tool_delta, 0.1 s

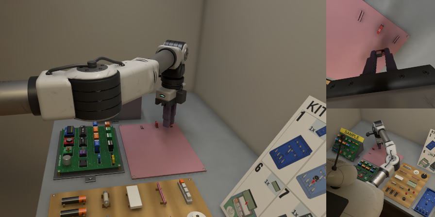R 48 398 782, 1 100 0, 50 0 87, 21. Camera 1293, 3 41 91, 100 -7 0

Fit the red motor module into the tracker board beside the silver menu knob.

R513452477500501544480
